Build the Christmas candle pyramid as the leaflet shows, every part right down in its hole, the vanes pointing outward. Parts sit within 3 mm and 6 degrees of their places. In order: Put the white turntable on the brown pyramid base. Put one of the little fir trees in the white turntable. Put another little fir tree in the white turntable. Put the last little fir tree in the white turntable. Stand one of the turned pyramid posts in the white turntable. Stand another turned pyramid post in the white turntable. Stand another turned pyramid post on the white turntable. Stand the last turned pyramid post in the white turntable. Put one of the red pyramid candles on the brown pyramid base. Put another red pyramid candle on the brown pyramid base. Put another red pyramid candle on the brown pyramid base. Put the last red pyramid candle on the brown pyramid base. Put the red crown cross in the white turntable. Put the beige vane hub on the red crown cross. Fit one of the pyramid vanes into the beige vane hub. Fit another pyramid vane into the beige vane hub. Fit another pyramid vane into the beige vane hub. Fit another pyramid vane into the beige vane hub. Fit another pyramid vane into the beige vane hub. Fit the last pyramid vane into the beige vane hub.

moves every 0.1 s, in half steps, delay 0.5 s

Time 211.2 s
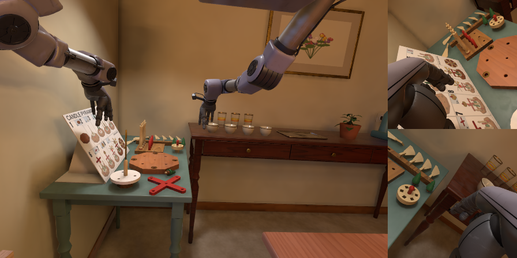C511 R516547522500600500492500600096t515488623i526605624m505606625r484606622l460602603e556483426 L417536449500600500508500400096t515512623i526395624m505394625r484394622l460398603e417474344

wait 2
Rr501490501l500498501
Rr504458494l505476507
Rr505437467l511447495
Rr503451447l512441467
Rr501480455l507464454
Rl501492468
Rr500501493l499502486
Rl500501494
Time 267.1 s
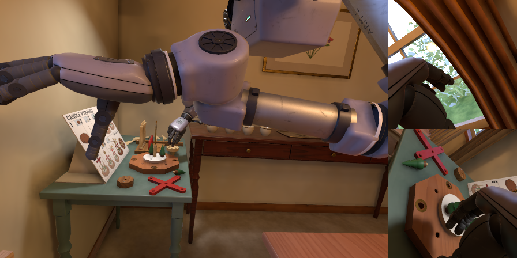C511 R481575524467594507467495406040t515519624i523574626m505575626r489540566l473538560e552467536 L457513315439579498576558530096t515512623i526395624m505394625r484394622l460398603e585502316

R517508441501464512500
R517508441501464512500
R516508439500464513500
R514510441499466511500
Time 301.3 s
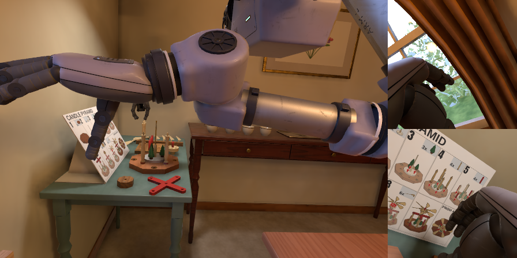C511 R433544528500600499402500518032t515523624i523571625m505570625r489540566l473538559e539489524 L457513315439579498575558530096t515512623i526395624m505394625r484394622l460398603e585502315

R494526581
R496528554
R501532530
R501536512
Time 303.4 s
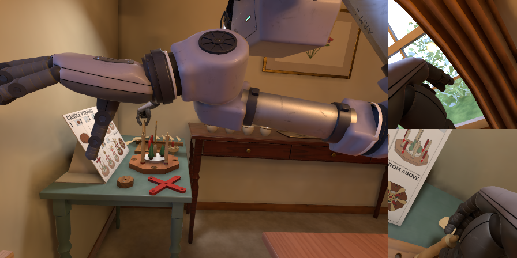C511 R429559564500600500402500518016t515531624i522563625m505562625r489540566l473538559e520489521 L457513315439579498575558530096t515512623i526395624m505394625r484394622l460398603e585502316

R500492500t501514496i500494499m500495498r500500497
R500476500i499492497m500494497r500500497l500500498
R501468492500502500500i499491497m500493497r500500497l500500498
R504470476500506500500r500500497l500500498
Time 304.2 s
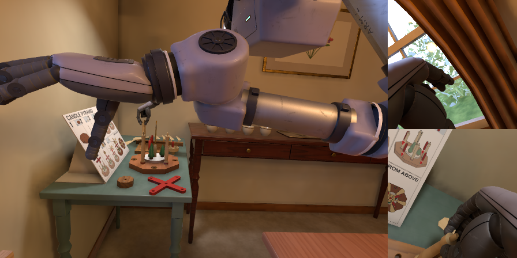C511 R429556564500600500402500518011t515534624i522562625m505559625r489540562l473538556e523488523 L457513315439579498575558530096t515512623i526395624m505394625r484394622l460398603e585502315

R542490411498520501500
R560496420498520501500r500501499l500501499
R576500428497520500500
R583500440499520498500
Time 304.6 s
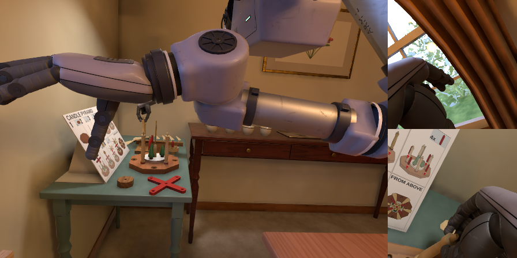C511 R431551553500600501404500526011t515534624i522562625m505559625r489540559l473538554e534488525 L457513315439579498576558530096t515512623i526395624m505394625r484394622l460398603e585502315

R589500448499520498500r500501499l500501499
R591500451499520498500
R586502458497518500500
R573502466497516500500
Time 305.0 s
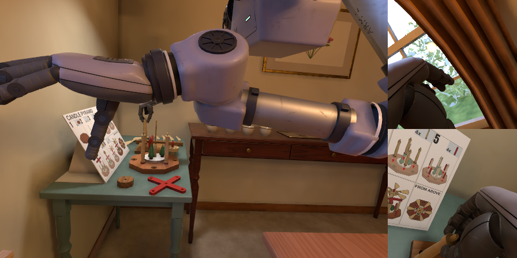C511 R441549535499600500408499540011t515534624i522562625m505559625r488542556l472539552e547486525 L458513314439579498576558530096t515512623i526395624m505394625r484394622l460398603e585502315

R553508477499512498500
R530516487499508498500
R514518492
R504510499
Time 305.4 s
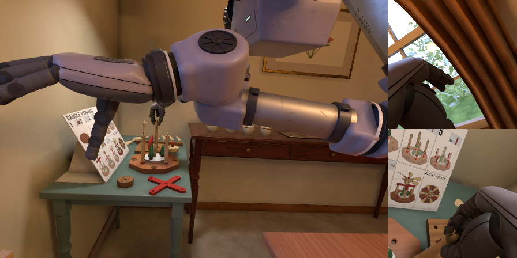C511 R460549523499600500415499553011t515534624i522562625m505559625r488543556l472540551e560477529 L458513315439579498576558530096t515512623i526395624m505394625r484394622l460398603e585502315

hold
hold
R500500500
R502502499
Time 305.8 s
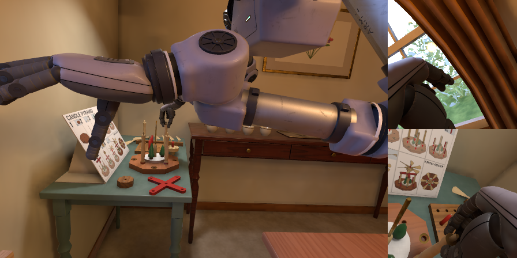C511 R469551519499600500420499559011t515534624i522562625m505559625r488543555l472541551e566479525 L458513314439579498576558530096t515512623i526395624m505394625r484394622l460398603e585502316

R502504499
R502506499503500500500
R502508499
R502508499501500502500
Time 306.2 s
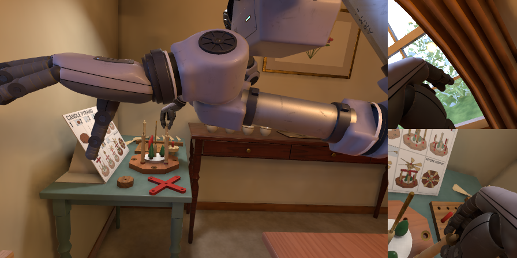C511 R470552519499600499419500559011t515534624i522562625m505559625r488543555l472541551e566480525 L457513315439579498575558530096t515512623i526395624m505394625r484394622l460398603e585502316

R500510500
R501510502
R500512500
R500512500
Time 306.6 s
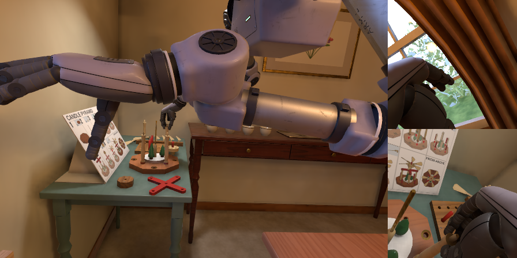C511 R470553519499600501419499559011t515534624i522562625m505559625r488543555l472541551e568483522 L457513315439579498575558530096t515512623i526395624m505394625r484394622l460398603e585502316

R499512498
R500510500
R501510502
R501510502
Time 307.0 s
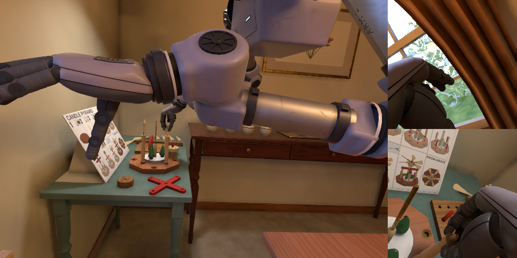C511 R470555519499600501419498559011t515534624i522562625m505559625r488543555l472541551e569485519 L457513314439579498575558530096t515512623i526395624m505394625r484394622l460398603e585502316

hold
hold
hold
R500500500
